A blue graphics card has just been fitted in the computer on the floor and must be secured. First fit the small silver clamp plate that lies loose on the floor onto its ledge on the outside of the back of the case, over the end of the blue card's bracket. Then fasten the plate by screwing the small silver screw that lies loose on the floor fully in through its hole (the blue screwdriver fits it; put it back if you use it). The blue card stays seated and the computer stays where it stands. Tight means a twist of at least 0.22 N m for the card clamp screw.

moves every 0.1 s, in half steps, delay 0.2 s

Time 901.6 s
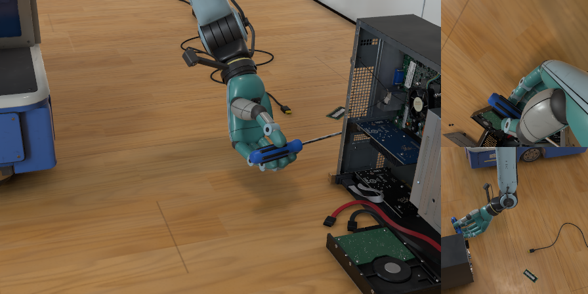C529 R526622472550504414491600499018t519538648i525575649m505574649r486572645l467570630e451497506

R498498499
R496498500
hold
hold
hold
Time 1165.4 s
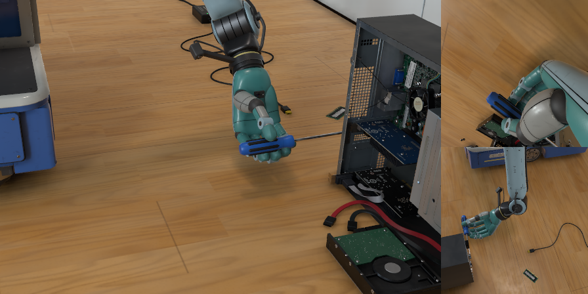C529 R524624481534510406496600509018t519538648i526575650m505573650r485572645l467570630e454498512

R505476496523496519500
R507468493509496524500
R506472494491496518500
R505484496478498505500
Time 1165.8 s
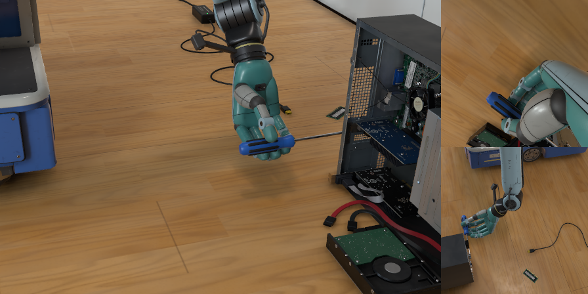C529 R524623481534525409488597522018t519538648i526575650m505573650r485572645l467570630e459486509

R504496500469498497500
R503506502467498489500
R503518507477502481500
R501526510490504475500
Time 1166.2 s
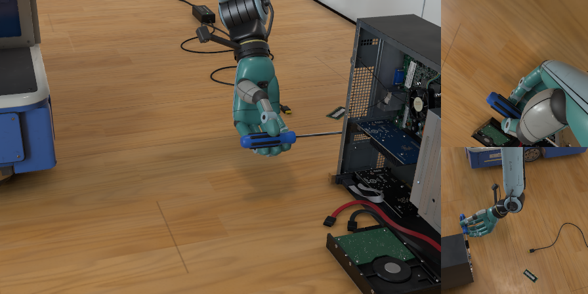C529 R525621480535514407486599509018t519538648i526575650m505573650r485572645l467570630e457493511

R502522508510504480500
R503510507522502490500
R503498502532500501500
R504490500534498509500t499518494m500494497
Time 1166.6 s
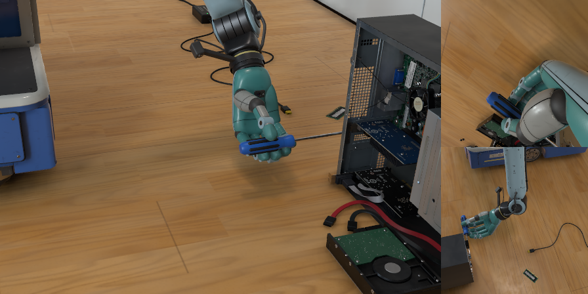C529 R524624481534510406496600509018t519538648i526575650m505573650r485572645l467570630e453498512

R505476496524496517500
R506468494509494524500
R506472494491496518500
R505484496477498507500
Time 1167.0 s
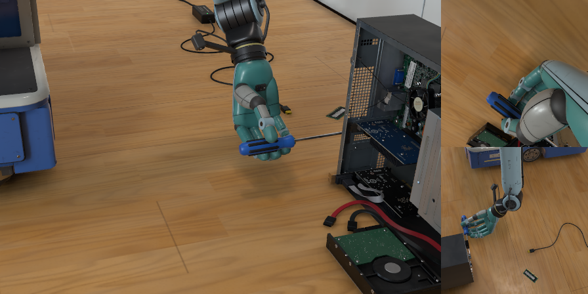C529 R524623481534524409488597522018t519538648i526574650m504573650r485572645l467570630e459486509

R504496500470498496500
R503504502467498489500
R502516508477502481500
R501526510491504476500
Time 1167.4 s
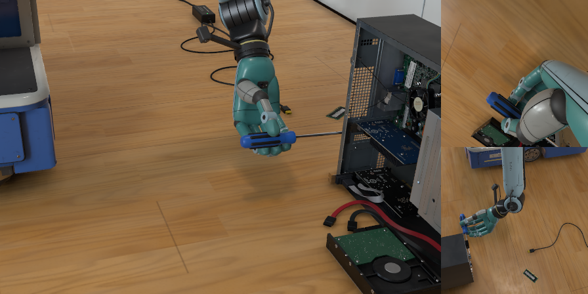C529 R525621480535514407486599509018t519538648i526574650m504573649r485572645l467570630e457492511

R502522508510504480500
R503510507522502490500
R503500502532500501500
R504490500534498509500
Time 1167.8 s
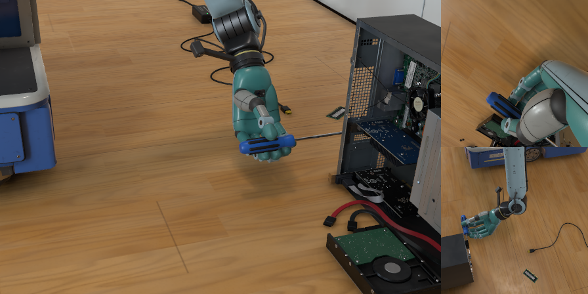C529 R524624481534510406496600509018t519538648i526574650m504573649r485572645l467570630e454498512

R505478496524496517500
R506468494510494522500
R506472494491496518500
R505484496477498507500
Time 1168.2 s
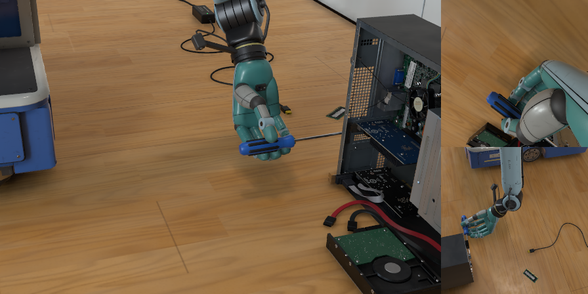C529 R524623481534525409488597522018t519538648i526574650m504573649r485572645l467570630e459486510

R504496500467498496500
R503504502467498489500
R501510506476500485500t498518494e456580510
R499516506486502484500e463560503
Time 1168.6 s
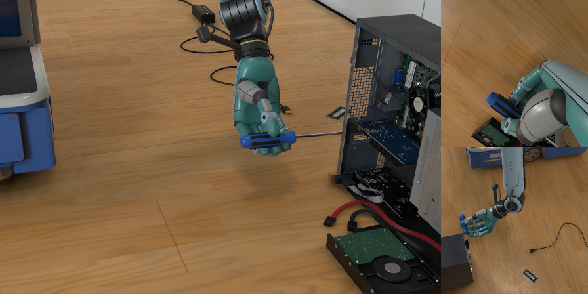C529 R525621480535513407486599509018t519538648i526574650m504573649r485572645l467570630e457493512

Re476536501
R501508503498500492500
hold
hold
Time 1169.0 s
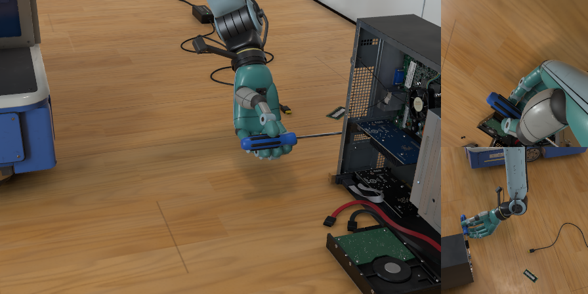C529 R525622481534506406492600503018t519538648i526574650m504573649r485572645l467570630e453500512

hold
hold
R502496501516500505500
R500492500530500509500
R501488498542500512500
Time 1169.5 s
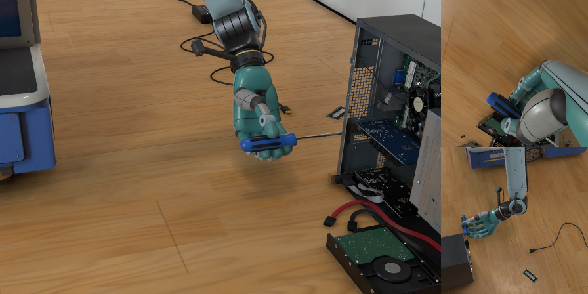C529 R525623481535505406493600503018t519538648i526574650m504573649r485572645l467570630e453500512

R502486497547500515500
R502486497549502516500
R502486497551502517500
R501486494552502515500
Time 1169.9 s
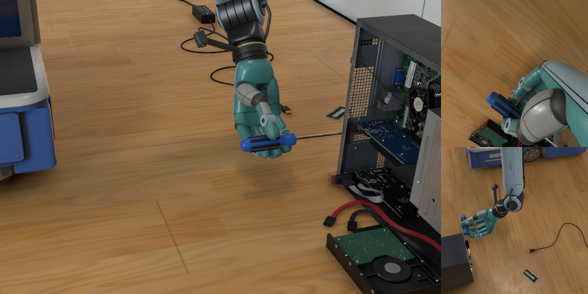C529 R525622481534526410487596523018t519538648i526574650m504573649r485572645l467570630e460484508

R501488494552502515500
R502488492552502515500
R502490492550502514500
R504490490550502514500
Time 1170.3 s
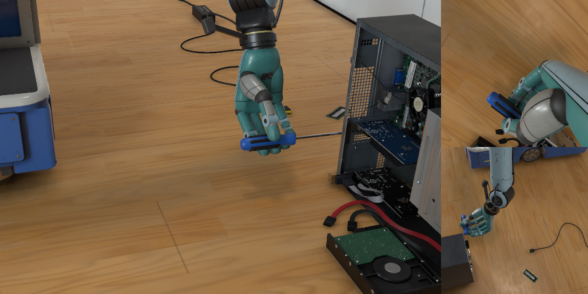C529 R525622481530551420479586547018t519538648i526574650m504573649r485572645l467570630e468470501

R504490490550500514500
R503490488548500513500
R503490488548500513500
R503492488548502513500
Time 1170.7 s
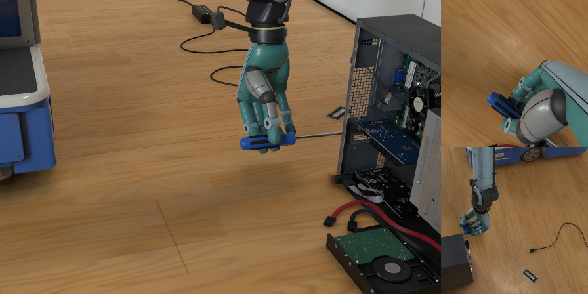C529 R525622481525572436473569567018t519538648i526574650m504573649r485572645l467570630e476461491

R505494489550502514500
R504496490552500515500
R504498490552500515500
R505500491553500514500
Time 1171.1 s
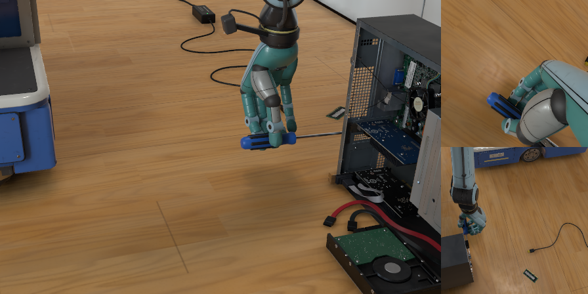C529 R525621480519587455469549581018t518538648i526574649m504573649r485572645l467570630e478460479

R505500491553500514500
R505500489553500514500
R504500490551498513500
R504502490551498513500
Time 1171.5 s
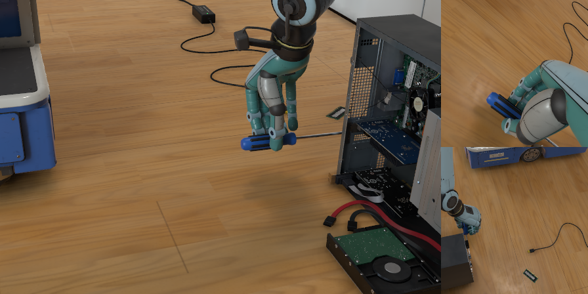C529 R525622480511597479465523591018t518538648i526574650m504573649r485572645l467570630e476467468

R504504490551500513500
R504502490549500512500
R505502491545500511500
R502500492539500510500
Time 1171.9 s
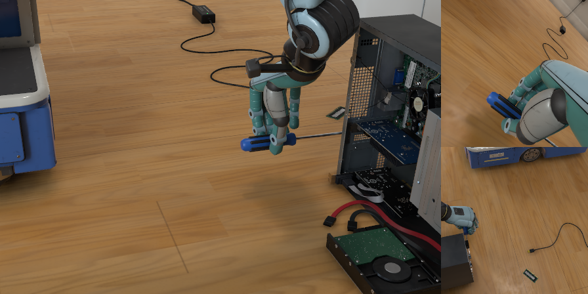C529 R525622480504600505464496593018t519538648i526574650m504573649r485571644l467570630e472482459

R501500494526500507500
hold
hold
hold
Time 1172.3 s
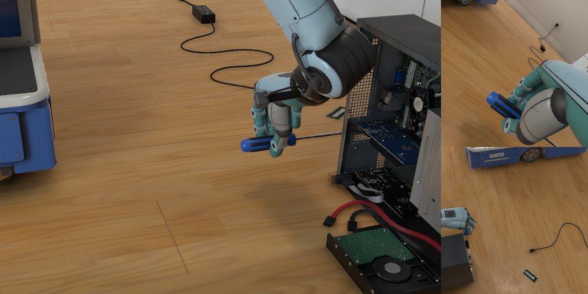C529 R525622479499597524465477591018t519538648i526574650m504573649r485571644l467570630e465497455

hold
hold
R500498500496500500500e505482503
R498494499489502498500e517456506
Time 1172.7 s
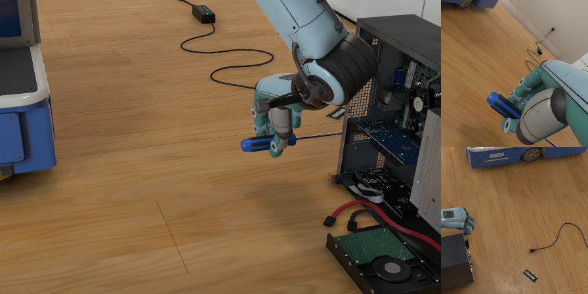C529 R525622479499597526465476590018t519538648i526574650m504573649r485571644l467570630e464498455

R498492499485502498500e526434507
R494490499482502498500e528426508
R491492499485500498500
R487494499487500499500
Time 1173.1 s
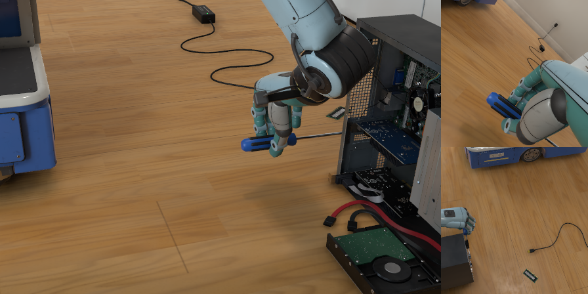C529 R525622479500598520465482592018t518538648i526574649m504573649r485572645l467570630e467491456

R488496500489500498500
R492498502488500497500
R496498507478500494500
R498498508467500489500
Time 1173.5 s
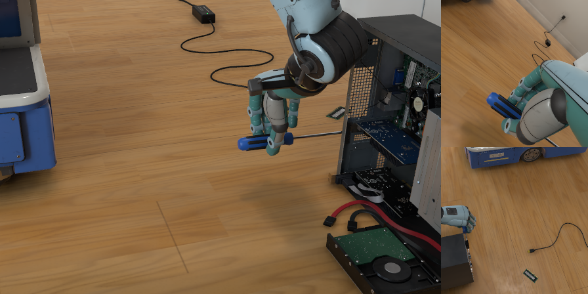C529 R523621478501599513465488593018t518538648i526574649m504573649r485572645l467570630e470483457

R496498510458500488500
R496498510453500485500
R495498511452500487500
R495498511450500486500
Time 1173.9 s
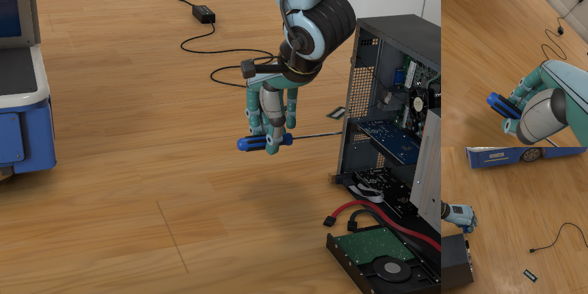C529 R523621479507600494465508593018t518538648i526574649m504573649r485572645l467570630e473472463

R495498511450498486500
R496500510451498484500
R498502511451498484500
R498502511453500485500
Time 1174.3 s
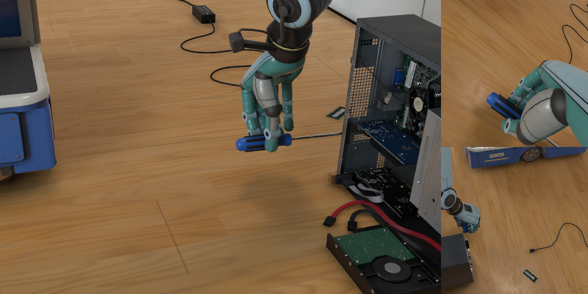C529 R523621479514594468467535588018t518538648i526574649m504573649r485572645l467570630e475463473

R497504512453500485500
R497502512453500485500
R500504512453500485500e478514578
R500504512453500485500
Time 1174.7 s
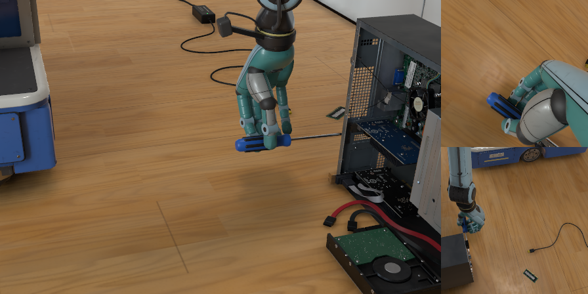C529 R522622479521582446470558576018t518538648i526574649m504573649r485572645l467570630e476460485

R501506510451500484500
R502506508449500483500
R500508507449498483500
R500508507449498483500
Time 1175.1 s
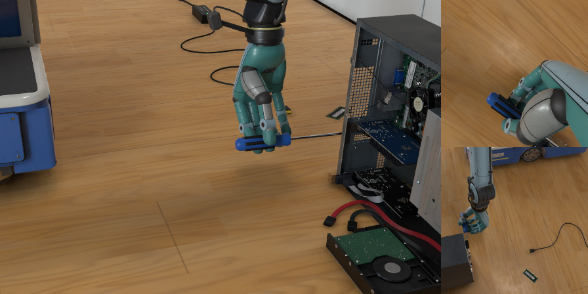C529 R522622480527565428475576560018t518538648i526574649m504573649r485572645l467570630e470465496

R501508506450498481500
R500508504450500481500
R501508503449500483500
R502508504449500483500
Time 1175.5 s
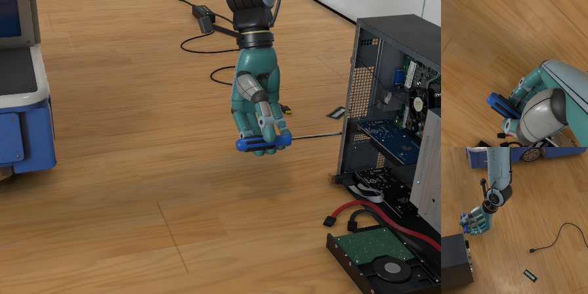C529 R523622480532542415482591538018t518538648i526574649m504573649r485572645l467570630e462476504

R502508504449500483500
R502508504449498483500
R499506502461498488500
hold
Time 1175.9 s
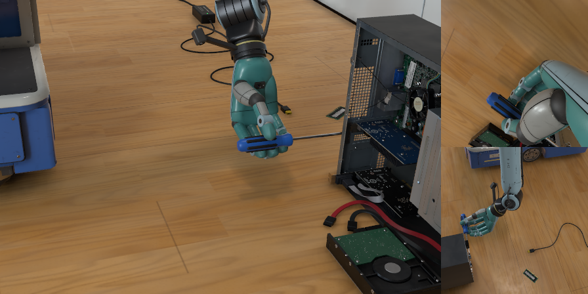C529 R523623480534517407490598514018t518538648i526574649m504573649r485572645l467570630e455492510

hold
hold
hold
hold
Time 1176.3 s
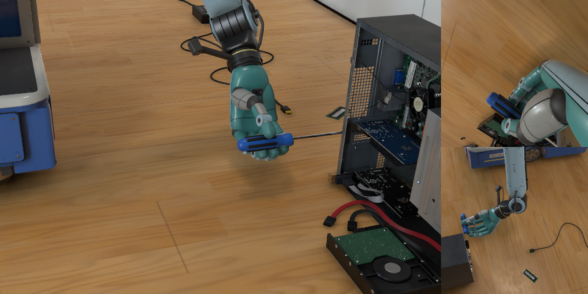C529 R523623480535506406493600504018t518538648i526574649m504573649r485572645l467570630e452500512

R503500499
R504500500
hold
R504498500
hold
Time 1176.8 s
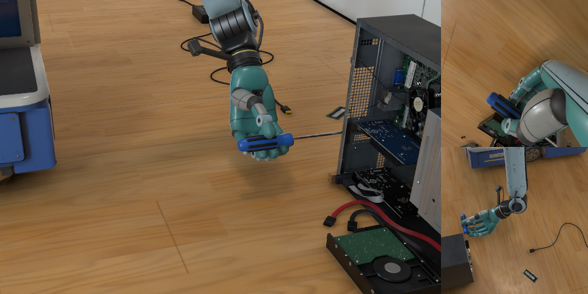C529 R523623480535506406493600503018t518538648i526574649m504573649r485572645l467570630e452500512

hold
hold
hold
R500500500
R500502500
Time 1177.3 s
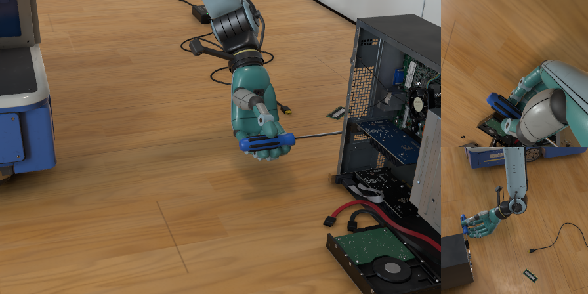C529 R524622480535506406493600503018t518538648i526574649m504573649r485572645l467570630e452500512

hold
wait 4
R503498502
R505498503
hold
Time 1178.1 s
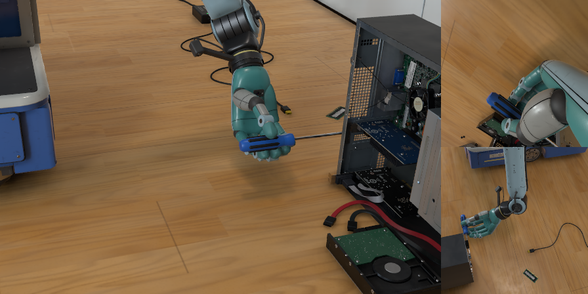C529 R524623480535506406493600503018t518538648i526574649m504573649r485572645l467570630e452501512

hold
hold
R505502508501504498500
R503504514502510497500
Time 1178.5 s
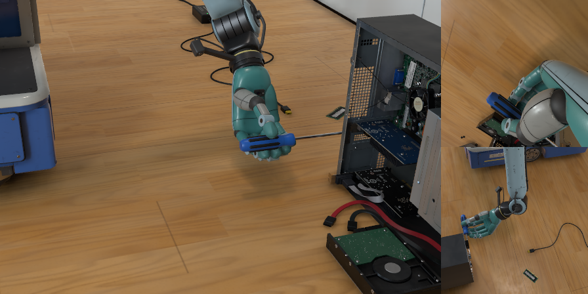C529 R524623481535506406493600503018t518538648i526574649m504573649r485572645l467570630e452501512

R503502514513510498500
R504496509522506502500
R505490503532502506500i499488496r500498499
R506488499534498509500
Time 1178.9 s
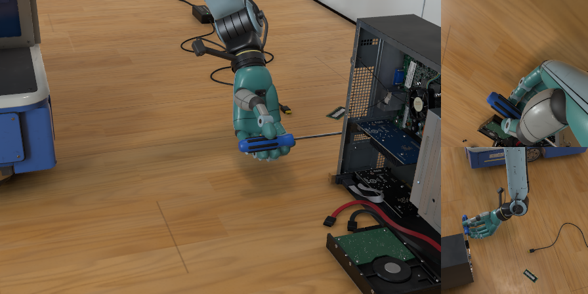C529 R524624482531510405494599508018t519538648i526574650m504573649r485571645l467570630e452501512

R506484487526490511500
R507482476513482513500
R507486476496482507500
R507494485479488499500
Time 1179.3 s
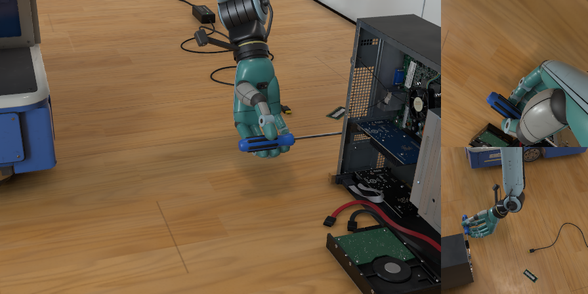C529 R524623481532524408489597521018t519538648i525574649m504573649r485572644l467570630e457490510

R506502494469494493500
R503506502468496487500
R503512507477500484500
R501518510491504480500
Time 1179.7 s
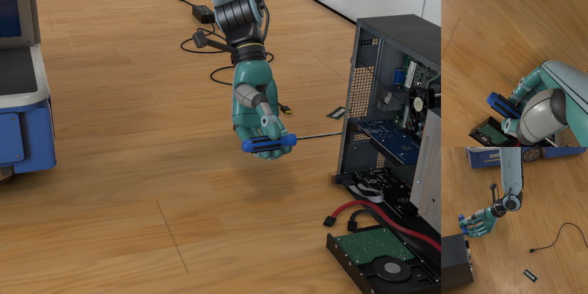C529 R525622479538513409488599509018t519538648i525574649m504573649r485572644l467570630e455494510

R504514509507504488500
R504504505521502496500
R503496502530500504500
R504488500533500511500
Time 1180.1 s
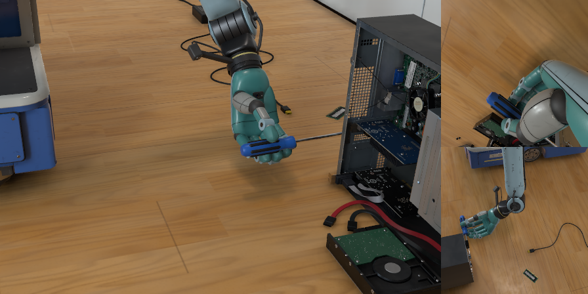C529 R524624480537510408495599509018t519538648i525574649m504573649r485572644l467570630e452498510

R504478505524504517500
R504468512510508522500
R504474512492508516500
R504486509477506507500
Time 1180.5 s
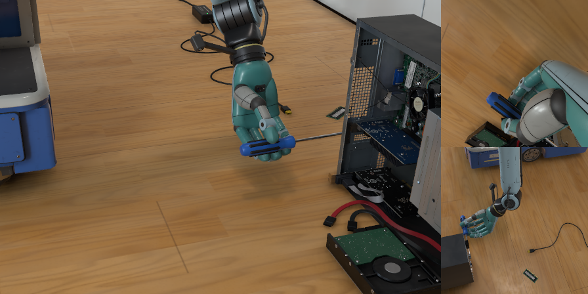C529 R524623480535525410488597522018t519538648i525574649m504573649r485572644l467570630e458487509

R503498507469502497500
R504504505466500491500
R503508502475496487500
R504512498486494484500
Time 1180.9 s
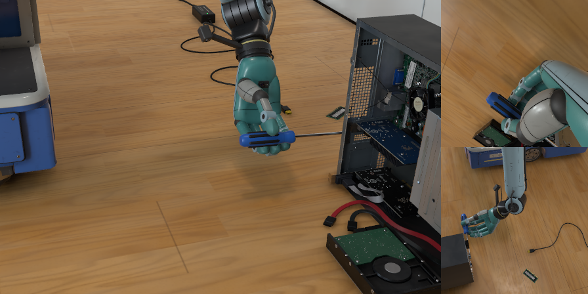C529 R524621481532513406486599509018t519538648i525574649m504573649r485572644l467570630e456495512

R505510496
hold
hold
hold
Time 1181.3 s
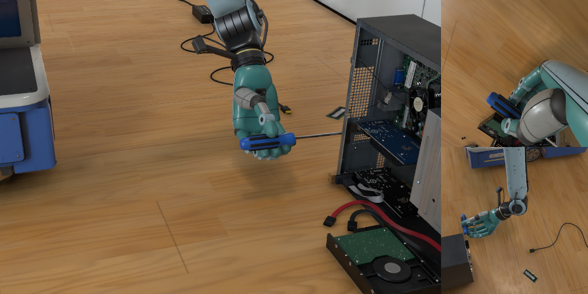C529 R524623481534506406492600503018t519538648i525574649m504573649r485572644l467570630e452501512

R503498502
hold
R503498502501498498500
R503504502501498494500
R503510502506498490500
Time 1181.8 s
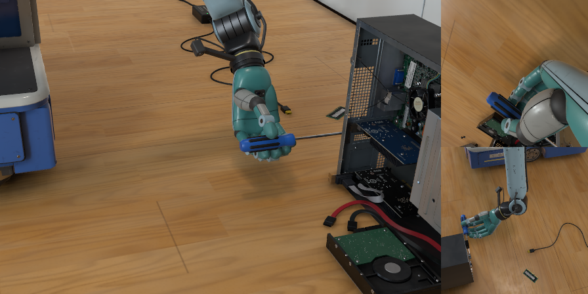C529 R524623481535506406492600503018t519538648i525574649m504573649r485572644l467570630e452501512

R503508502514498492500e517466499
R504500500524498499500
R503494499532498506500
R503486499533498511500
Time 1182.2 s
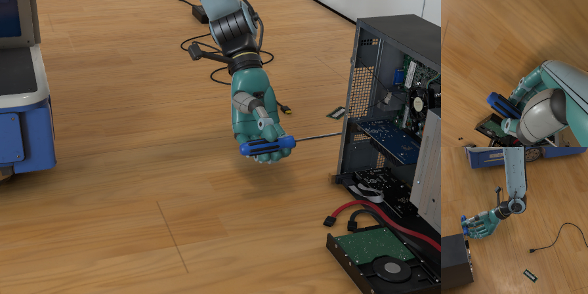C529 R524625481536509407496600508018t519538648i525574649m504573649r485572644l467570630e453498511

R504476500523500519500
R506466501509502524500
R505472503491502518500
R505484503479502508500
